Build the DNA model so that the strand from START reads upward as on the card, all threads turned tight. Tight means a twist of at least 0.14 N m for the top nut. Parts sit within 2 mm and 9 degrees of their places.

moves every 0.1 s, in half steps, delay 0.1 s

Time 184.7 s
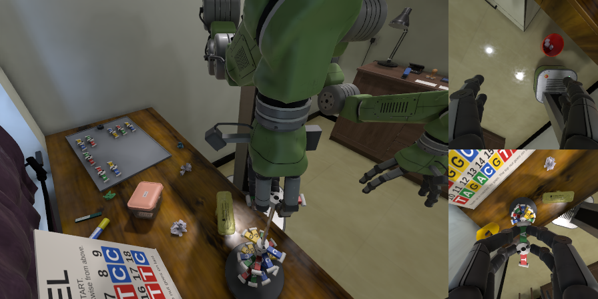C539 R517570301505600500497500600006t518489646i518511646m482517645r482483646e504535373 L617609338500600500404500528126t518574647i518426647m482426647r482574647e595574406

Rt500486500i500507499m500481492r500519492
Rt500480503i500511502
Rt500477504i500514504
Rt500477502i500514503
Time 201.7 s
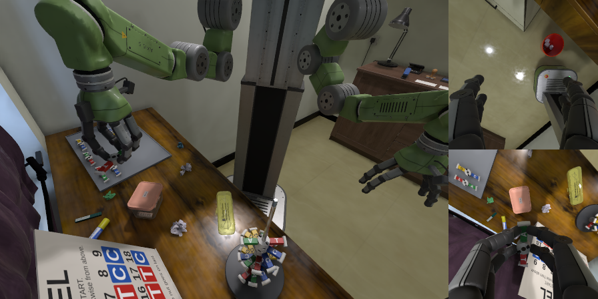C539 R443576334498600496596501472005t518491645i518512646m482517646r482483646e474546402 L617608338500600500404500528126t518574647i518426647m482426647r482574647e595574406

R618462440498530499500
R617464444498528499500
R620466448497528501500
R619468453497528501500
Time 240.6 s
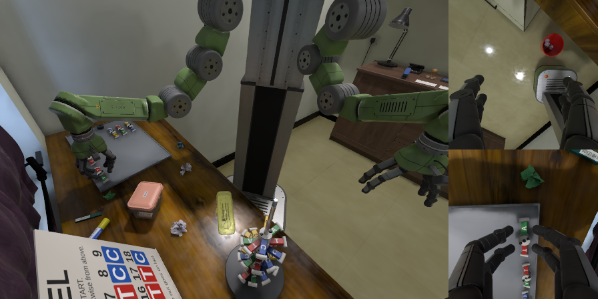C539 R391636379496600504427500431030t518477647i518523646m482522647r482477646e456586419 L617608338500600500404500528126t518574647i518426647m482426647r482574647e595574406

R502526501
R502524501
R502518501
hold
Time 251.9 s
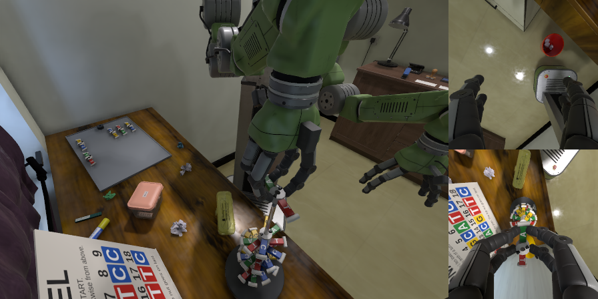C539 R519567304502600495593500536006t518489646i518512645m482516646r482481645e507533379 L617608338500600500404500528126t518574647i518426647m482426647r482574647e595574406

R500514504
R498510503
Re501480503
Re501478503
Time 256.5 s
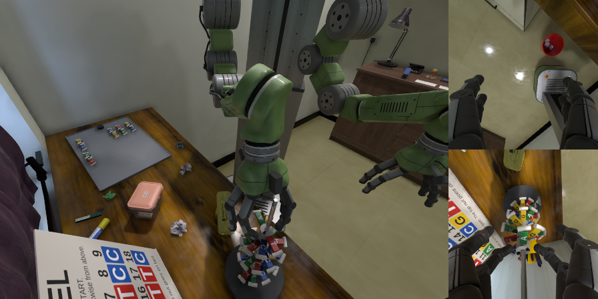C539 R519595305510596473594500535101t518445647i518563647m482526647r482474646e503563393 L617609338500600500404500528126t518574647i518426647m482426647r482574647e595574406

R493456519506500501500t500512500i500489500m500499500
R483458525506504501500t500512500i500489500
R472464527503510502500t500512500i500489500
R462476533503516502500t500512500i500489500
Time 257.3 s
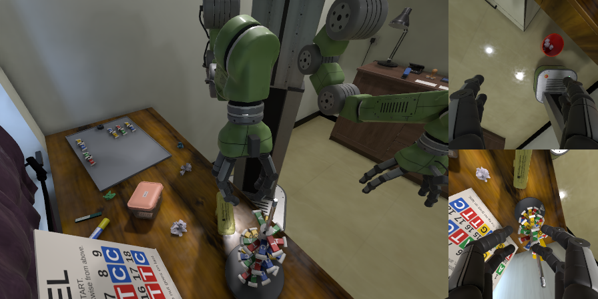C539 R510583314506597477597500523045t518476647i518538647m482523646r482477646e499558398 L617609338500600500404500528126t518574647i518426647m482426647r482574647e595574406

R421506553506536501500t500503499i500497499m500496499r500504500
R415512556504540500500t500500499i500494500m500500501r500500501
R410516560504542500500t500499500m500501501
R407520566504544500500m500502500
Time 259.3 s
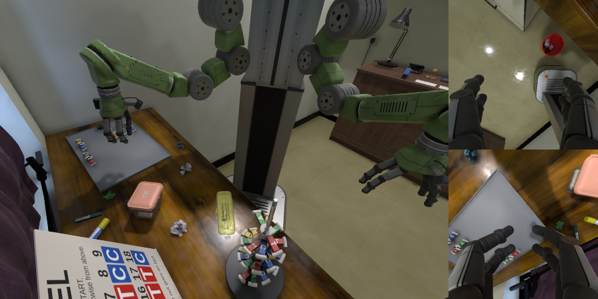C539 R412607393495600499508499400030t518477647i518523647m482523646r482477647e474575433 L617608338500600500404500528126t518574647i518426647m482426647r482574647e595574406

R419542603501546498500
R423542601501544498500
R427542598500542500500
R435542594500538500500
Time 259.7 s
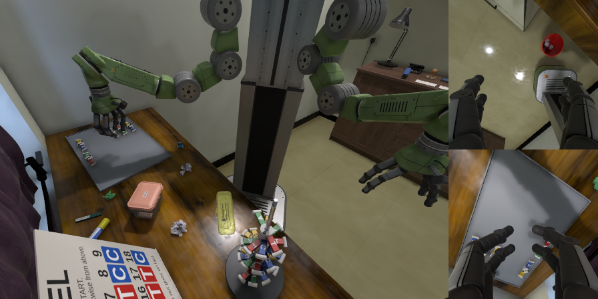C539 R393617417499600501470500405030t518477647i518523647m482523646r482477647e463579436 L617608338500600500404500528126t518574647i518426647m482426647r482574647e595574406

R439542590500536500500
R443538583500532500500
R450536575501530503500
R458532566501526503500
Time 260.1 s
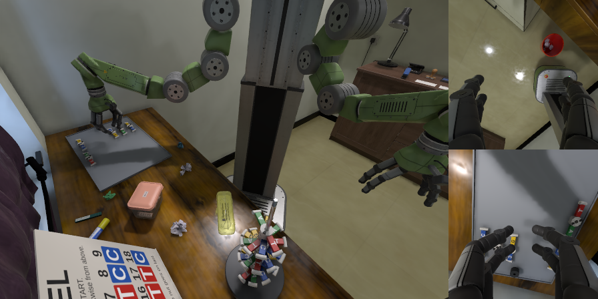C539 R379626435501600500446501416030t518477647i518523647m482523646r482477647e453581442 L617608338500600500404500528126t518574647i518426647m482426647r482574647e595574406

R463528557499522502500
R472522546499516502500
R481516535501512503500
R490512520
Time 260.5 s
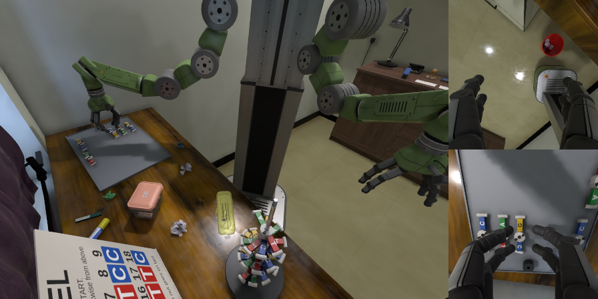C539 R371632447501600500433500426030t518477647i518523647m482523646r482477647e446581446 L617608338500600500404500528126t518574647i518426647m482426647r482574647e595574406

R497510505
R502506501
hold
hold
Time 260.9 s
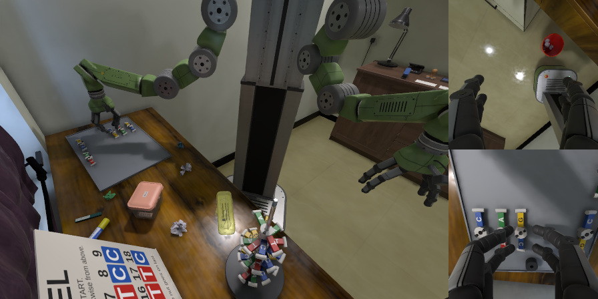C539 R369635450500600500431500427030t518477647i518523647m482523646r482477647e446581447 L617608338500600500404500528126t518574647i518426647m482426647r482574647e595574406

hold
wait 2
R505498499
hold
hold
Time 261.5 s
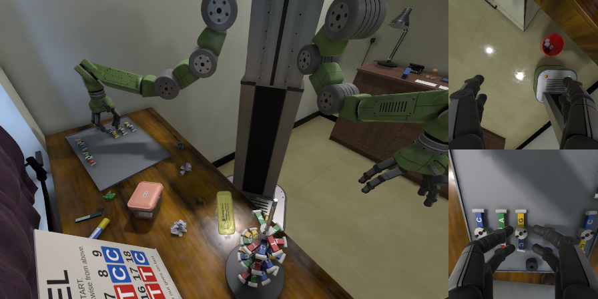C539 R369635450500600500431500427030t518477647i518523647m482523646r482477647e446581447 L617608338500600500404500528126t518574647i518426647m482426647r482574647e595574406

hold
R505498503500502500500t500504500i500497500m500496500r500503500
R509500505500504500500t500506498i500490497m500492498r500509497
R509506505t500502500i500497500m500499501r500502500
R505512503t500504499i500494498m500495499r500506498
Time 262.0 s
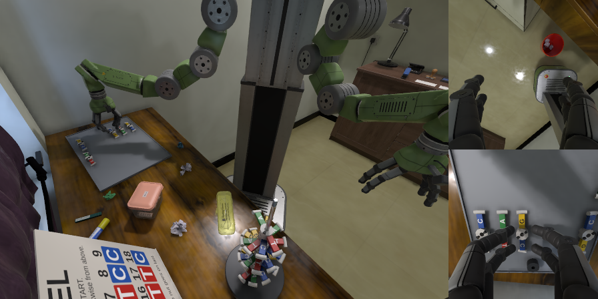C539 R370635450500600500430500428023t518480646i518519646m482520646r482480646e447582447 L617608338500600500404500528126t518574647i518426647m482426647r482574647e595574406

R502522501t500511497i500485495m500485495r500515495
R502528501t500499501i500503501m500501501r500498501
R502524501m500505502
R502516501t500493502i500510503
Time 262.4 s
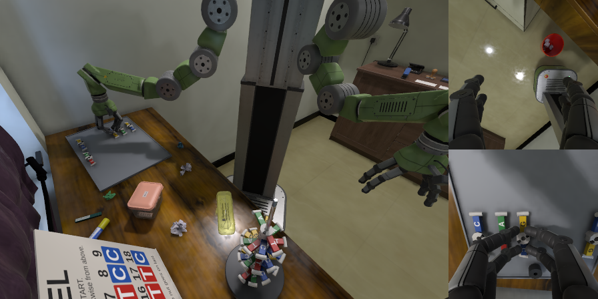C539 R371640450500600500430501428006t518487645i518509644m482511644r482490643e447583447 L617608338500600500404500528126t518574647i518426647m482426647r482574647e595574406

R502508501r500496501
hold
hold
Rm500501500
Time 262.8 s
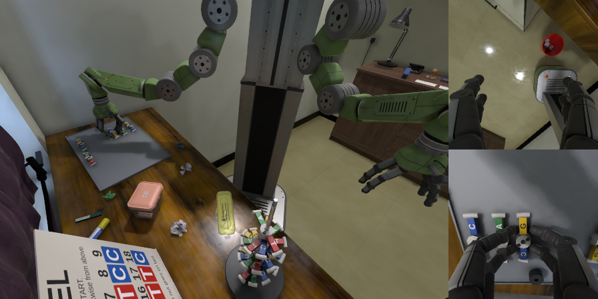C539 R371642450500600500430500428022t518480647i518519647m482519647r482481647e447583447 L617608338500600500404500528126t518574647i518426647m482426647r482574647e595574406

Ri500501500
Rm500502500
Rt500505500i500496500m500496500r500505500
R501498503
Rt500505500i500495500r500505500
Rt500505500i500495500m500495500r500505500
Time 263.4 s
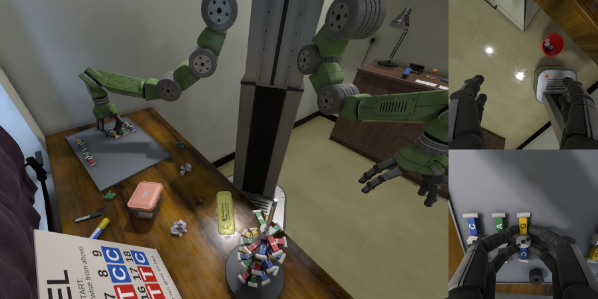C539 R370642450500600500430500428015t518485647i518516646m482516646r482485647e447583447 L617608338500600500404500528126t518574647i518426647m482426647r482574647e595574406

Rt500505500i500495500m500495500r500505500
Rt500505500i500495500m500495500r500505500
R502500501500498500500t500504498i500495498m500495498r500505498
R502500501t500513494i500481491m500481491r500519491
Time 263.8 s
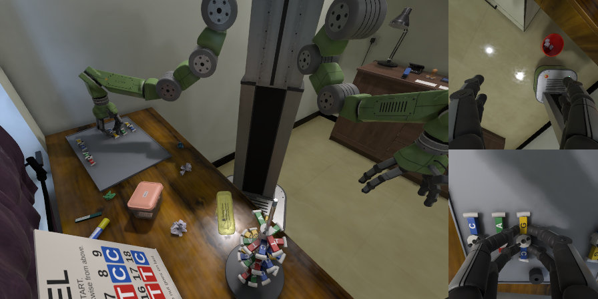C539 R370642450500600500430500428009t518489647i518513647m482513647r482488647e447583447 L617608338500600500404500528126t518574647i518426647m482426647r482574647e595574406

Rt500521488i500469482m500469482r500531482
Rt500524486i500465478m500466479r500534478
R502496501
R502490501r500533479
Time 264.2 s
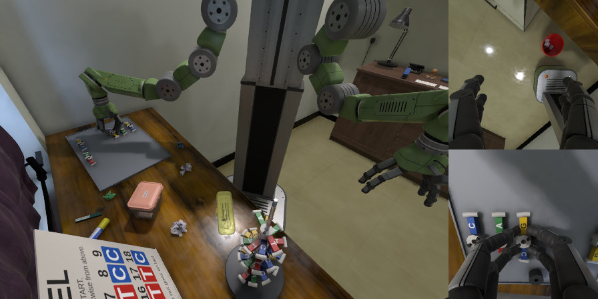C539 R370642450500600500431500428005t518490646i518512646m482511646r482490646e447583447 L617608338500600500404500528126t518574647i518426647m482426647r482574647e595574406

R502482501
R502472501
R505464496
R509460482
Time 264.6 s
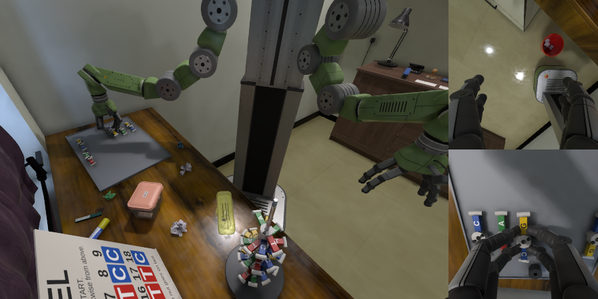C539 R370638450500600500431500428005t518490646i518512646m482511646r482490646e447583447 L617608338500600500404500528126t518574647i518426647m482426647r482574647e595574406

R516462465
R524464452500498500500
R530464439
R534464427502498501500
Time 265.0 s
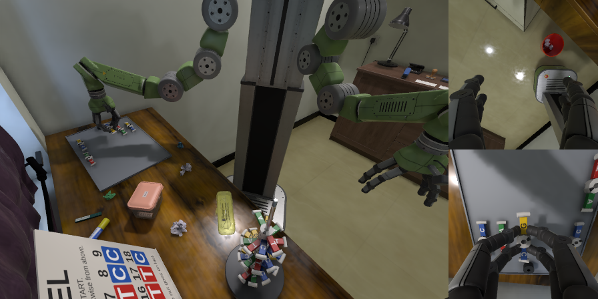C539 R374630442499600500431500427005t518490646i518512646m482511646r482490646e449582445 L617608338500600500404500528126t518574647i518426647m482426647r482574647e595574406

R538462418
R545460410
R549460403500500500500
R552458398500498500500
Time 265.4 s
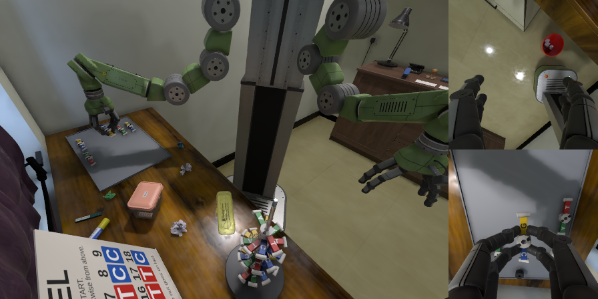C539 R383623424498600501432500427005t518490646i518512646m482511646r482490646e455583438 L617608338500600500404500528126t518574647i518426647m482426647r482574647e595574406

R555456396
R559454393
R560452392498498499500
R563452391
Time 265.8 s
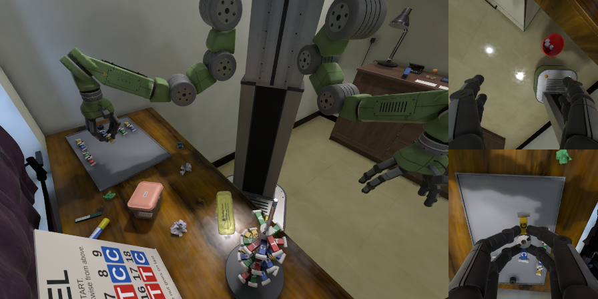C539 R394613401498600502432500426005t518490646i518512646m482511646r482490646e460580431 L617608338500600500404500528126t518574647i518426647m482426647r482574647e595574406

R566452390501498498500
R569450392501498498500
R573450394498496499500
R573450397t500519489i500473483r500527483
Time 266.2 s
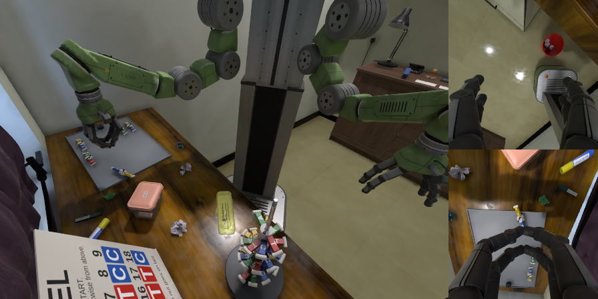C539 R409603378498600502434500425000t518495644i518505643m482506643r482496643e465570423 L617608338500600500404500528126t518574647i518426647m482426647r482574647e595574406

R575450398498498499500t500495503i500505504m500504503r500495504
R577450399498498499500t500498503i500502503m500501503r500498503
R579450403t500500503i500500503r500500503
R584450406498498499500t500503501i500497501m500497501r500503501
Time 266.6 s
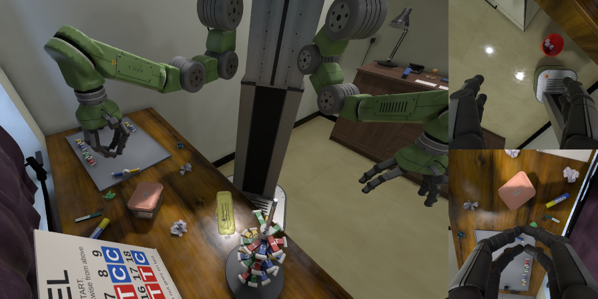C539 R425593356498600502435500424000t518492646i518508646m482508646r482493646e469560413 L617608338500600500404500528126t518574647i518426647m482426647r482574647e595574406

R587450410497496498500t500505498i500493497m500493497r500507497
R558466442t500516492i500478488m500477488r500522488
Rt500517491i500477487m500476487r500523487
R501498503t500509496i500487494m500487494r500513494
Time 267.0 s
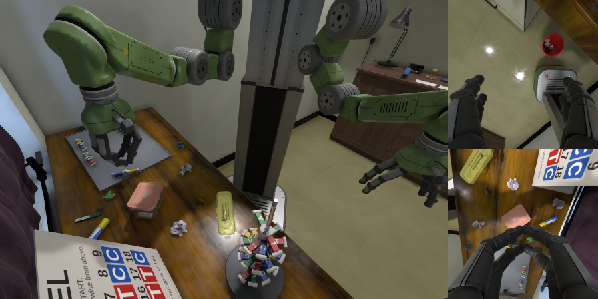C539 R439585341498600501436500423000t518495647i518506646m482506646r482495646e474550404 L617608338500600500404500528126t518574647i518426647m482426647r482574647e595574406

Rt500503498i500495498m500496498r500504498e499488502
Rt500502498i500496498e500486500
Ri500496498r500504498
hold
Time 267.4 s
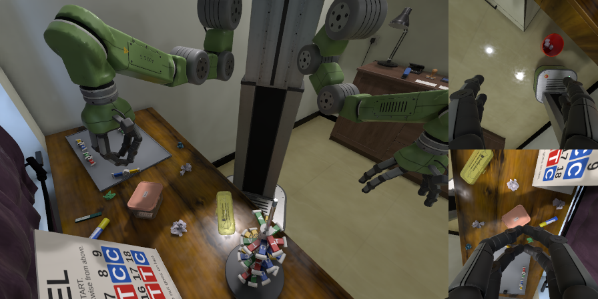C539 R439585341498600501436500423000t518494646i518506646m482507646r482494646e474550404 L617608338500600500404500528126t518574647i518426647m482426647r482574647e595574406

R497508510500494500500t500501499i500499499m500498499r500502499
R489522526500486500500t500492500i500507500m500507500r500493500
R480538542500476500500t500484500i500516500m500516500r500484500
R473552554500466500500t500484501i500517501m500517501r500482501
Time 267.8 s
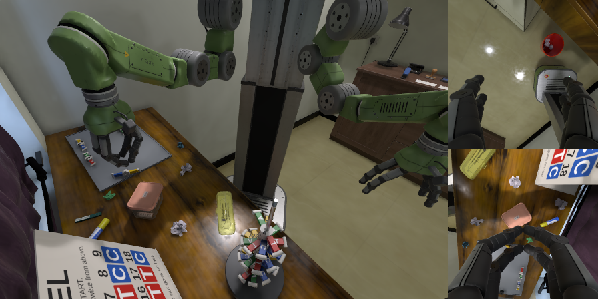C539 R437588344498600501442500419004t518489646i518509646m482510646r482491646e474552406 L617609338500600500404500528126t518574647i518426647m482426647r482574647e595574406

R466564564501460498500m500512500r500487500e503536546
R462570571501454498500i500505500r500494500
R460574574500452500500t500499500
R461578577500450500500
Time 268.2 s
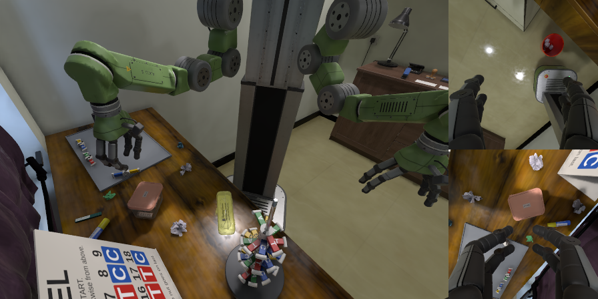C539 R430602358499600500470500405031t518476647i518524647m482524646r482476647e474560416 L617608338500600500404500528126t518574647i518426647m482426647r482574647e595574406

R460580579500450500500m500499500r500501500
R461578577500450500500
R464572572500454500500t500501500i500499500
R468564565500460500500
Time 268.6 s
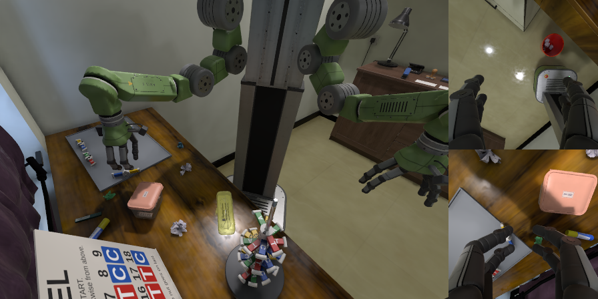C539 R421619374500600500506500400031t518476647i518524646m482523646r482477647e476568426 L617608338500600500404500528126t518574647i518426647m482426647r482574647e595574406

R472554555500466500500
R479544543502472501500
R488530528502482501500
R495518513
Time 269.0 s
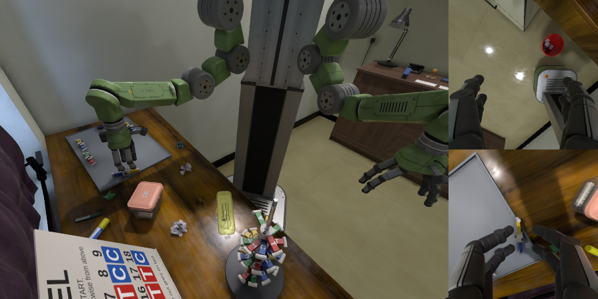C539 R416629383500600500528500404029t518477647i518523646m482523646r482477647e476573431 L617608338500600500404500528126t518574647i518426647m482426647r482574647e595574406

R498508503
hold
hold
R501502503
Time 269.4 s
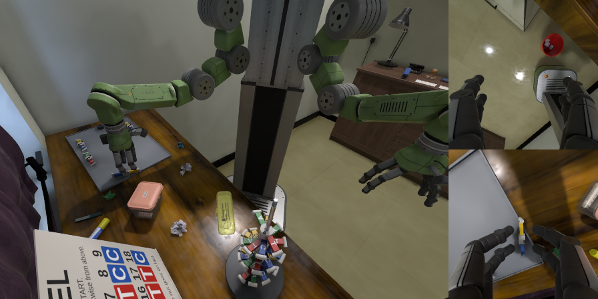C539 R415632385500600500531500405029t518477647i518523646m482523646r482477647e476574431 L617608338500600500404500528126t518574647i518426647m482426647r482574647e595574406

R500514504500498500500
R499528506
R500534504
R499532502499500502500
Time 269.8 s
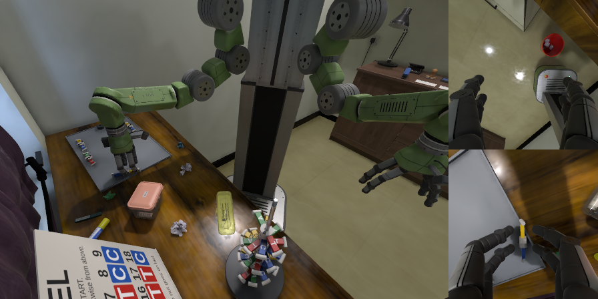C539 R415636385500600500532500405029t518477647i518523646m482523646r482477647e476575431 L617608338500600500404500528126t518574647i518426647m482426647r482574647e595574406

R500524500
R502516501
R501508503
hold
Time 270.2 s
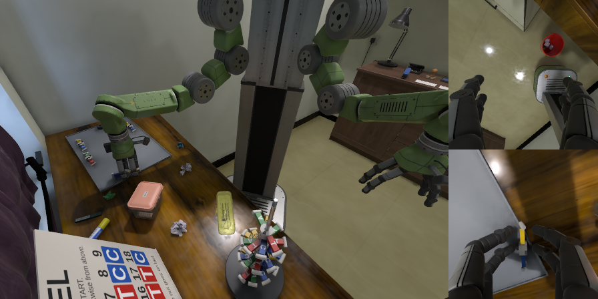C539 R415641385500600500532500405029t518477647i518523646m482523646r482477647e477577431 L617608338500600500404500528126t518574647i518426647m482426647r482574647e595574406

hold
Rt500503500i500498500m500498500r500503500
Rt500505500i500496500m500496500r500505500
Rt500505500i500496500r500505500
R502498501500498500500t500505500i500496500m500496500r500505500
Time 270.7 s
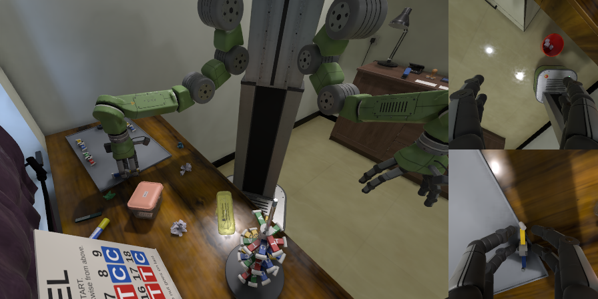C539 R415641385500600500532500405023t518481647i518520646m482521646r482480647e477577431 L617608338500600500404500528126t518574647i518426647m482426647r482574647e595574406

Rt500505500i500496500m500496500r500505500
Rt500505500i500496500m500496500r500505500
Rt500505500i500496500m500496500r500505500
Rt500505500i500496500m500496500r500505500
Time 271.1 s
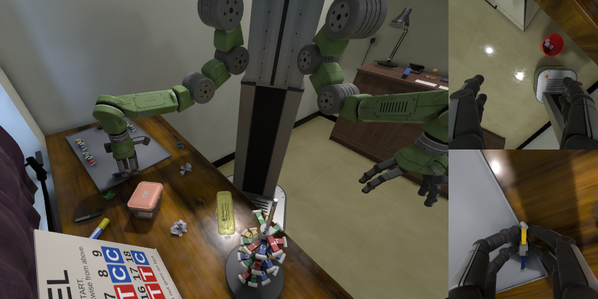C539 R415641385500600500533500406013t518487647i518516646m482516646r482486647e477577431 L617608338500600500404500528126t518574647i518426647m482426647r482574647e595574406

Rt500505500i500496500m500496500r500505500
Rt500505500i500496500m500496500r500501500
R502496501t500501500i500498500m500501500
R499492502t500504498i500494498m500494498r500508497
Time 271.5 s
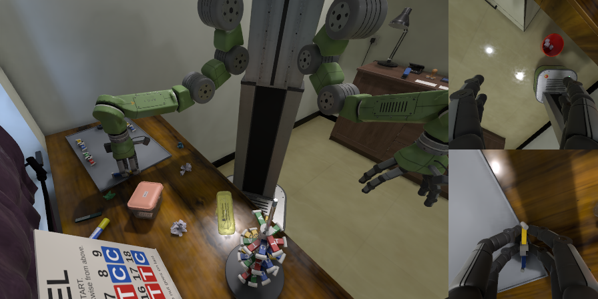C539 R415641385500600500533500405005t518491647i518513647m482514647r482487648e477577431 L617608338500600500404500528126t518574647i518426647m482426647r482574647e595574406

R497488505t500508496i500488495m500488495r500515494
R491488511t500512494i500483492m500482492r500519491
R483490520r500516492
R476492528i500485493
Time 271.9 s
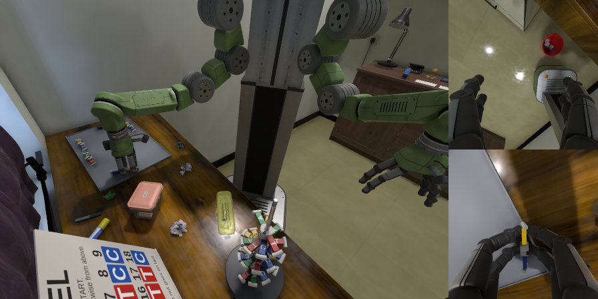C539 R413639387500600500533500405003t518492646i518511646m482513646r482490646e476577432 L617608338500600500404500528126t518574647i518426647m482426647r482574647e595574406

R471498534m500484493r500515493
R471502534
R474504528
R479508523
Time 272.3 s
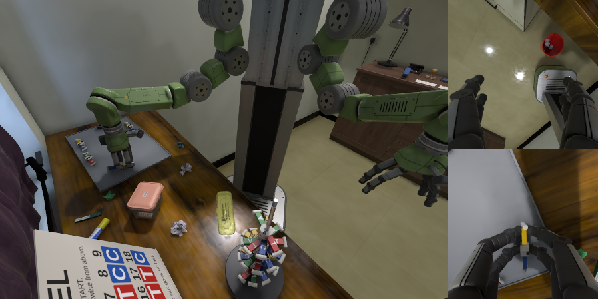C539 R407639393500600500533500405003t518492646i518511646m482513646r482490646e474576432 L617608338500600500404500528126t518574647i518426647m482426647r482574647e595574406

R489510514
R496508507
R501506503
R501504503
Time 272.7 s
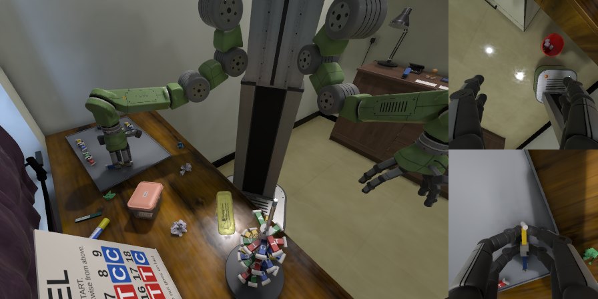C539 R405641395500600500533500405003t518492646i518511646m482513646r482490646e472577433 L617608338500600500404500528126t518574647i518426647m482426647r482574647e595574406

hold
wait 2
Rt500505497i500492497m500492497r500508497
Rt500499500i500499500m500499500r500501500
R502500501500498500500i500501500m500501500r500499500
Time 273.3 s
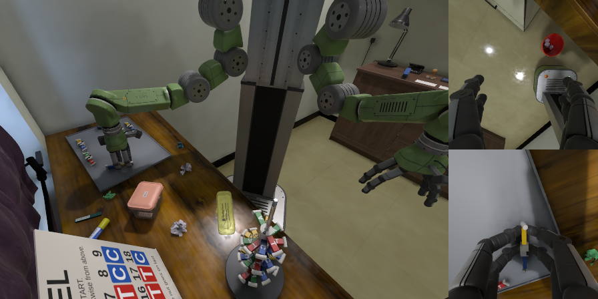C539 R405641395500600500533500405003t518492646i518511646m482513646r482490646e472577433 L617608338500600500404500528126t518574647i518426647m482426647r482574647e595574406

Rt500499500i500502500m500502500r500499500
Rt500499500i500502500m500502500r500498500
Rt500498500i500503500m500503500r500497500
R501498498t500490500i500508500m500508500r500491500
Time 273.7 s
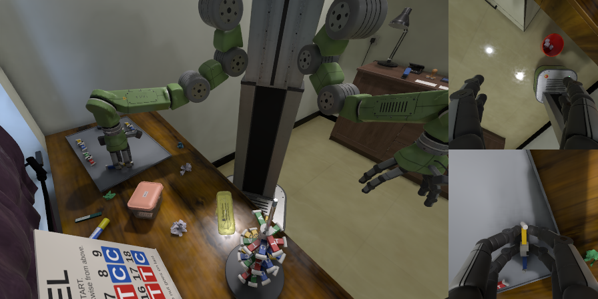C539 R405641395500600500533500406007t518490647i518513646m482515646r482488647e472577433 L617608338500600500404500528126t518574647i518426647m482426647r482574647e595574406

R502498497t500485500i500514500m500513500r500486500
R503500495t500482500i500517500m500517500r500483500
R504500493t500487500i500512500m500512500
R505498491i500506500m500506500
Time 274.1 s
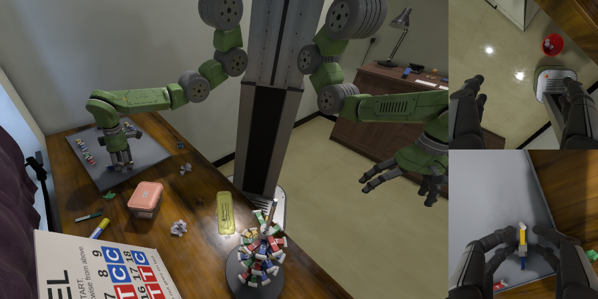C539 R405642395500600500534500406035t518475647i518526646m482527646r482475647e472577432 L617608338500600500404500528126t518574647i518426647m482426647r482574647e595574406

R503498490m500500501
R502498492m500499500
R504496493
R505494491
